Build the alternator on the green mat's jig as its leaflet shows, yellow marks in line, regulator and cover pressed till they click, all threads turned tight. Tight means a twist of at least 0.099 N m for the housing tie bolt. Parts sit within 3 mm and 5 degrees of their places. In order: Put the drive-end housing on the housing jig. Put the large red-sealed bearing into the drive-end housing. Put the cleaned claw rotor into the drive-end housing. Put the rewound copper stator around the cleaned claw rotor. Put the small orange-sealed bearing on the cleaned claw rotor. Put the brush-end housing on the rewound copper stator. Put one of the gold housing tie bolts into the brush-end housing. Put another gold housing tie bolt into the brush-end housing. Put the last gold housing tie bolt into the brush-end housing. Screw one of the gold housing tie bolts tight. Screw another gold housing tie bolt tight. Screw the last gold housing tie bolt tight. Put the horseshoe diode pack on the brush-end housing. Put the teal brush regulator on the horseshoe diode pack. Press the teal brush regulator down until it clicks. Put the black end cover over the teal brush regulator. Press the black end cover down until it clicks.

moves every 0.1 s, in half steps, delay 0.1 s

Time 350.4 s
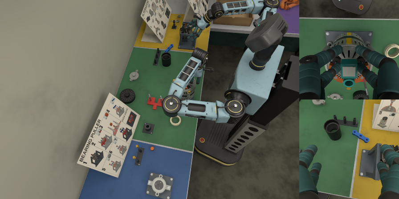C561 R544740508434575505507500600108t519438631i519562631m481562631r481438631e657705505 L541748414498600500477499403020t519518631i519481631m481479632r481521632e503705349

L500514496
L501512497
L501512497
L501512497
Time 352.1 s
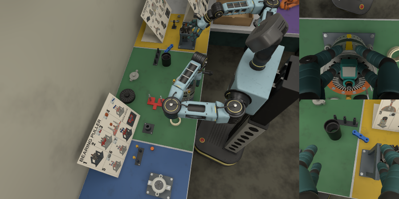C561 R544740508434575505507500600108t519438631i519562631m481562631r481438631e657705505 L541755414498600500477499403020t519518631i519481631m481479632r481521632e503709349

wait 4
L501502497t500508500i500493500m500532482r500468482
L500504496t500511500i500490500m500528484r500472484
Lm500527485r500473485
Lm500526486r500475486
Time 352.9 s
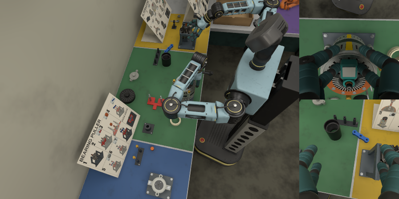C561 R544740508434575505507500600108t519438631i519562631m481562631r481438631e657705505 L541756414498600500477500403035t519526631i519475631m481479631r481521631e503709349

Lm500525487r500476487
Lm500524488r500477489
Lm500522489r500478490
Lm500521490r500480491
L501498497m500520491r500481492
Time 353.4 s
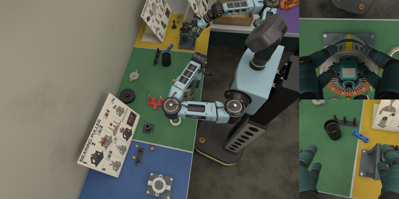C561 R544740508434575505507500600108t519438631i519562631m481562631r481438631e657705505 L541756414498600500476499403041t519529631i519472631m481479629r481521629e503709349

L501496497m500519493r500482493
Lm500518493r500483493
Lm500517494r500485494
Lm500516495r500486495
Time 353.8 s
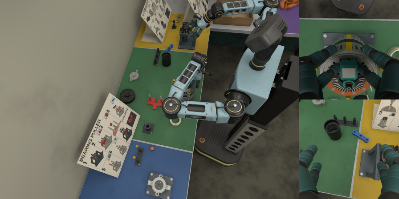C561 R544740508434575505507500600108t519438631i519562631m481562631r481438631e657705505 L541755414498600500476499403041t519529631i519472631m481478629r481521629e503709349

Lm500515496r500487496
Lm500513496r500488496
Lm500512497r500490497
L501488497t500495500i500505500m500502501r500499501
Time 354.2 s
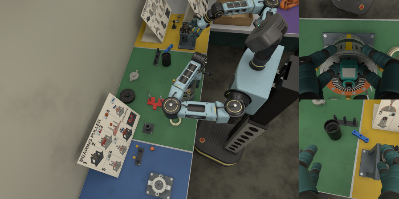C561 R544740508434575505507500600108t519438631i519562631m481562631r481438631e657705505 L541755414498600500476499403041t519529631i519472631m481478629r481521629e503709349

L501466497m500498501r500502501
L501458497t500495500m500497501r500503501
L499470498t500495500i500505500
Lt500495500i500505500
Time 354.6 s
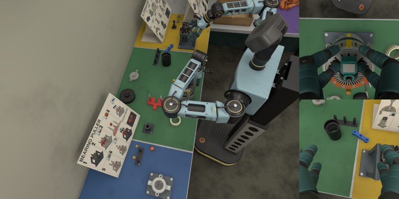C561 R544740508434575505507500600108t519438631i519562631m481562631r481438631e657705505 L541751414498600500477500403031t519523631i519476631m481476631r481524630e503707349

L496496497t500495500
L495498498t500495500i500505500
Lt500495500i500504500
L497500499t500495500i500504500
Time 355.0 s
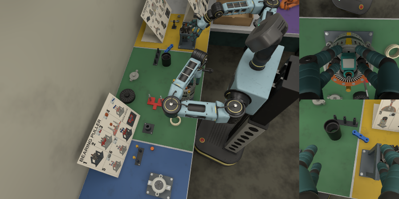C561 R544740508434575505507500600108t519438631i519562631m481562631r481438631e657705505 L540750414498600500476499403019t519517631i519482631m481475631r481524631e503706349

L497500499t500495500i500504500
L497500499t500495500i500504500
L497500499t500495500i500504500
L497500499t500495500i500504500
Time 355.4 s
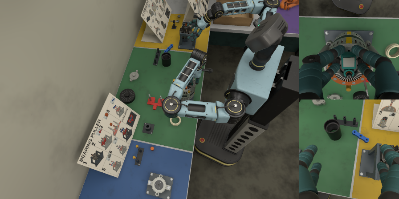C561 R544740508434575505507500600108t519438631i519562631m481562631r481438631e657705505 L539750414498600500477499403009t519511631i519486631m481475631r481525631e503706349

L499502498t500495500i500504500
Lt500496500i500504500
L500502496t500497500i500504500
Li500505500
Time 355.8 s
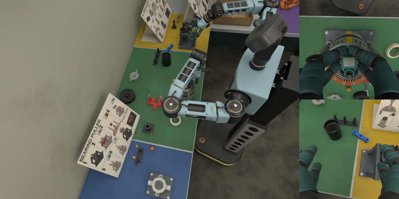C561 R544740508434575505507500600108t519438631i519562631m481562631r481438631e657705505 L539750414498600500477499403000t519505631i519490631m481475631r481525631e503706349

Li500505500
Lt500495498i500506497m500506499r500495499
Lt500495498i500505497
Lt500499499i500504499m500504500r500496500
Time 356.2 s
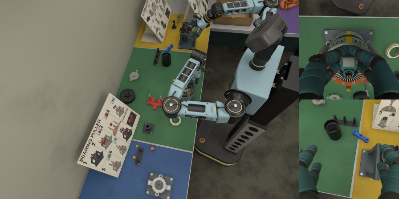C561 R544740508434575505507500600108t519438631i519562631m481562631r481438631e657705505 L539750414498600500477499403000t519505632i519492631m481477631r481523630e503707349

Li500504500m500503501r500497501
L501504497m500503501
L501508497m500504501r500497501
L501512497m500505500r500496500
L501512497m500506500r500495500
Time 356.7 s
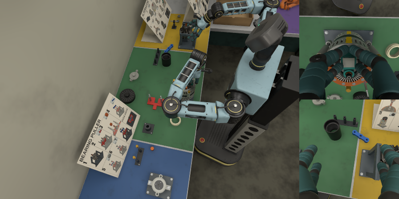C561 R544740508434575505507500600108t519438631i519562631m481562631r481438631e657705505 L539751414498600500477499403000t519506632i519493632m481482631r481519631e503707349

L501512497m500501500r500495500
L501516497r500495500
L500520496r500495500
L499524498r500495500
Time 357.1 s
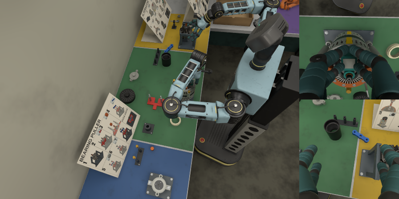C561 R544740507434575505507500600108t519438631i519562631m481562631r481438631e657705505 L539752414497600500477500403000t519506632i519493632m481484631r481516631e503707348

L499528498r500495500
L499500498500500500500m500500501r500495500
L499500498499500498500t500497498i500506497m500503499r500497499
Lt500495498i500508496m500506498r500495498
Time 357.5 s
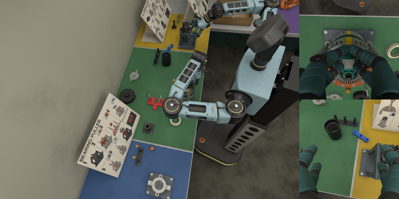C561 R544740507434575505507500600108t519438631i519562631m481562631r481438631e656705505 L539752414496600501477500403000t519506632i519493632m481483631r481515631e503707349

Li500508497
L501500497i500507497m500504499
hold
L499496498501500497500t500497498i500506497
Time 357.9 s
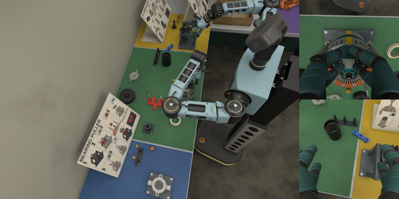C561 R544740508434575505507500600108t519438631i519562631m481562631r481438631e657705505 L539752414496600500477499403000t519506631i519494632m481484631r481515631e503707349

L493468499500494496500t500504500i500498499m500499500r500501500
L479442499499486494500t500518500i500483500m500490500r500511500
L460436499498472492500t500525500i500474500m500483501r500519501
L441450501499458489500t500522500i500476500m500484501
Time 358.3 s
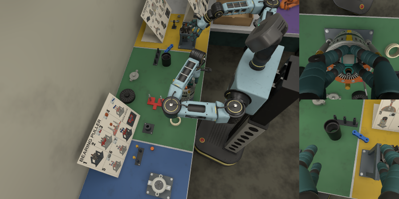C561 R544740508434575505507500600108t519438631i519562631m481562631r481438631e657705505 L537748415499600500480500402006t519512631i519490631m481483631r481516631e502706348

L423472501499446485500m500490500
L415490503501440484500t500504500i500494500
L410504501503438483500i500498500
L410510502504438485500
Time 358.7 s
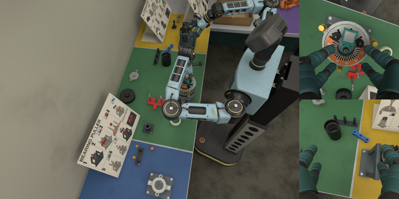C561 R544740508434575505507500600108t519438631i519562631m481562631r481438631e657705505 L526741415507600500509500400050t519533631i519467631m481468631r481532631e502704343

L410516501506438484500
L410520501507436486500
L410524501509436487500
L412526502510436489500
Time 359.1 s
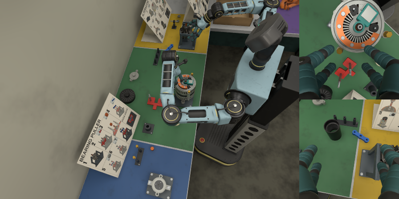C561 R544740508434575505507500600108t519438631i519562631m481562631r481438631e657705505 L510744416516598507545499411050t519533631i519467632m481467631r481532631e502707337

L411528500513436490500
L411532500513436490500
L411534500515436490500
L412534502516438492500
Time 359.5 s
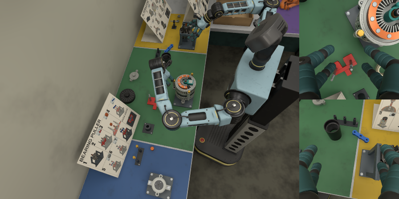C561 R544740508434575505507500600108t519438631i519562631m481562631r481438631e657705505 L494748417519596520575499434050t519533631i519467632m481467631r481532631e502710333

L412534502517436494500
L412532502518436496500
L414534501519436498500
L414534501518436500500
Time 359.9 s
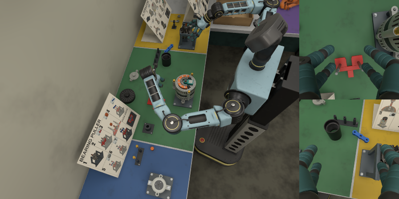C561 R544740508434575505507500600108t519438631i519562631m481562631r481438631e657705505 L479754418513593535594499467050t519533631i519467632m481467631r481532631e503714329

L415534503518436500500e504512489
L416532504519436502500
L416532504520436504500
L416534504519436507500
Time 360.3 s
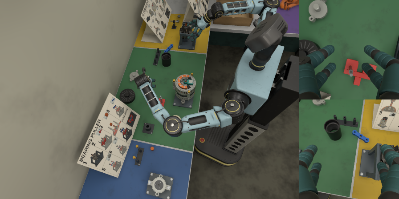C561 R544740507434575505507500600108t519438631i519562631m481562631r481438631e657705505 L463760419498588547600499505050t519533631i519467632m481467631r481532631e504716328

L416534504519436507500
L416534504518436509500
L417532506517438512500
L418532508515438513500
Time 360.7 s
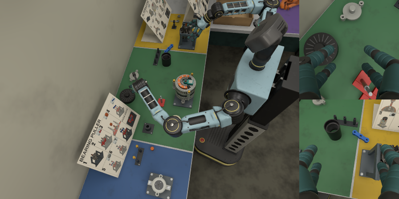C561 R544740507434575505507500600108t519438631i519562631m481562631r481438631e657705505 L447766420477583551591499542050t519533631i519467632m481467631r481532631e504719329

L418532508515436513500
L419534507514436516500
L422536508512440516500
L431536508510446515500
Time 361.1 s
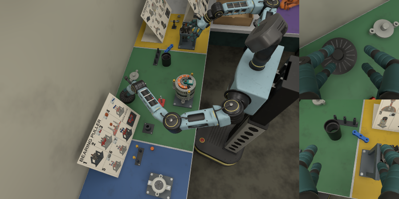C561 R544740507434575505507499600108t519438631i519562631m481562631r481438631e657705505 L432772421454577544569500573050t519533631i519467632m481467631r481532631e504722336

L454526506506464513500
hold
L496502502
L503500501501498502500
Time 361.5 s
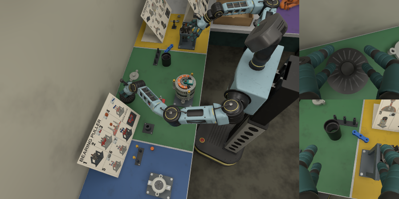C561 R544740508434575505507500600108t519438631i519562631m481562631r481438631e657705505 L422777421439572534549500587050t519533631i519467632m481467631r481532631e505725345

hold
hold
L503506496
L503514492499498498500
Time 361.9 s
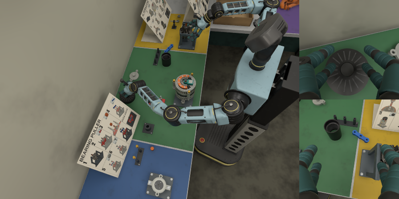C561 R544740508434575505507500600108t519438631i519562631m481562631r481438631e657705505 L422777422439571534548500587050t519533631i519467632m481467631r481532631e505725346

L502528490
L503540492
L502540495
L503530496
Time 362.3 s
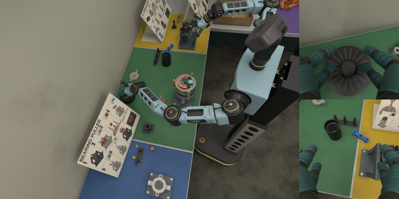C561 R544740508434575505507500600108t519438631i519562631m481562631r481438631e657705505 L422782421439572533548500588050t519533631i519467632m481467631r481532631e506726346

hold
L502506499
hold
Lt500494500i500506500m500506500r500493500
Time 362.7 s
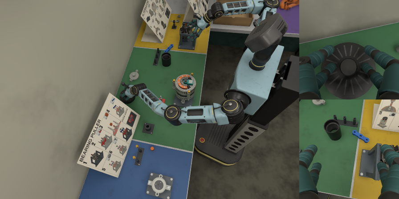C561 R544740508434575505507500600108t519438631i519562631m481562631r481438631e657705505 L422786421439572533548500588050t519533631i519467632m481467631r481532631e506728347

Lt500488500i500512500m500512500r500488500
Lt500487500i500513500m500512500r500487500
Lt500497499i500506499m500505500r500495499
Lt500493497i500512496m500513496r500487496
